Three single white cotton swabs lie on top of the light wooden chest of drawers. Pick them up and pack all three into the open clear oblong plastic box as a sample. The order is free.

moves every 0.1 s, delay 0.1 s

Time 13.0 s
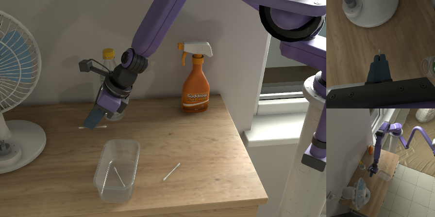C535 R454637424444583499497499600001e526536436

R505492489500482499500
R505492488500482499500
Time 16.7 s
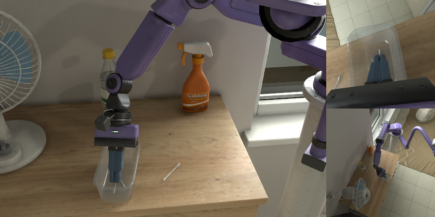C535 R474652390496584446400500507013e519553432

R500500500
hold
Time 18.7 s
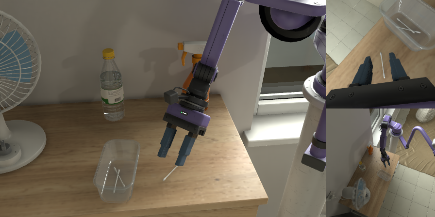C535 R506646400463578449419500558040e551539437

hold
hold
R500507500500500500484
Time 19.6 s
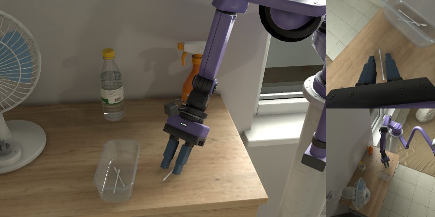C535 R506654400463578449419500558024e546545436

hold
R500501500500500500476
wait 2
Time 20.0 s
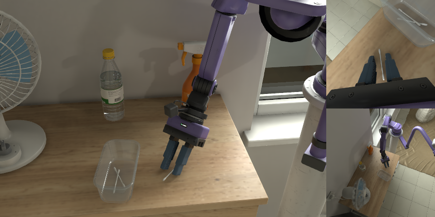C535 R506654400463578449419500558024e546545436

hold
hold
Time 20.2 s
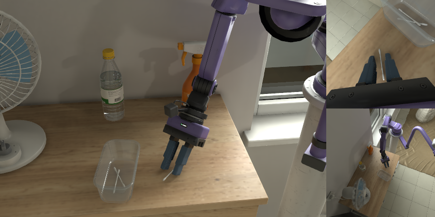C535 R506654400464578449418500558001e546545436

hold
hold
hold
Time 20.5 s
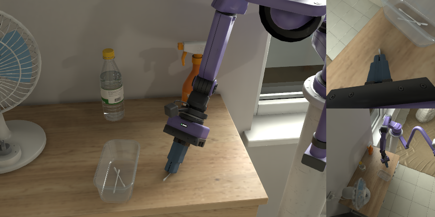C535 R506654400463578449418500558001e546545436

R497489499501497500500
R494477498501494499500
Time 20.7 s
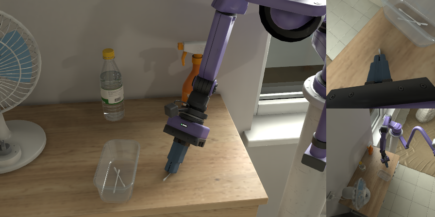C535 R505650399465578448417500555001e546544436

R488468496502489499500
R482465493502485499500
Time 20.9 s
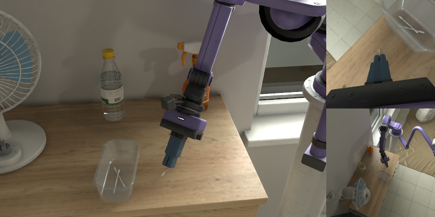C535 R503645399469579447413500550001e545538438

R479468492503484498500
R477472491503484498500
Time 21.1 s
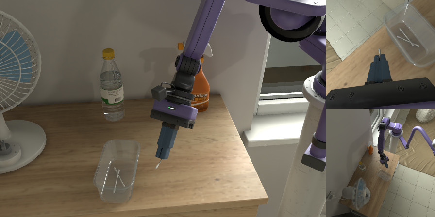C535 R498637397477580445408500539001e541532438

R472480490503484499500
R468490489503484499500
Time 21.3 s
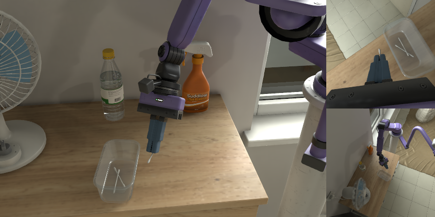C535 R492633395485582445404500527001e536529437

R466499489503485500500
R468505490502488500500
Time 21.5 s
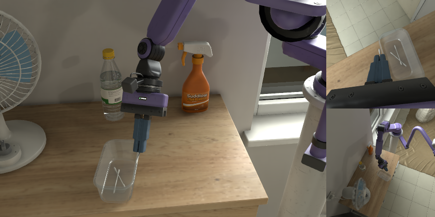C535 R484632392491583445401500515001e529532435

R475507492501492500500
R483506495501495500500
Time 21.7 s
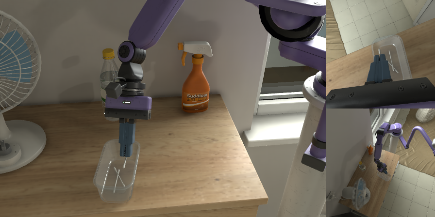C535 R479634390496584445400500509001e524536433

R492504498
hold
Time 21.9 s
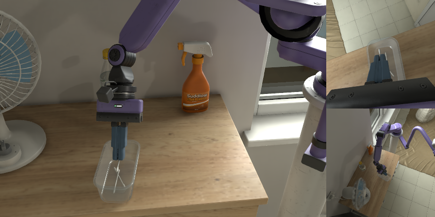C535 R476634390497584446400500506001e523537432

R500500500
hold
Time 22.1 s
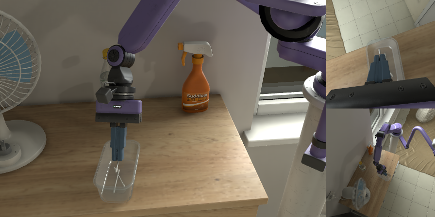C535 R476634390496584446400500507001e523537432

R500501500
R500509500
R500518500
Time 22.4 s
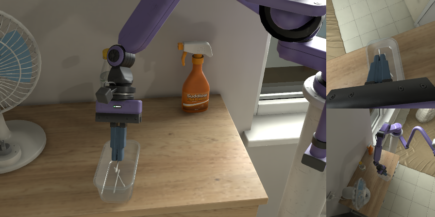C535 R476635390496584446400500507001e522538432

R500525500
R500528500
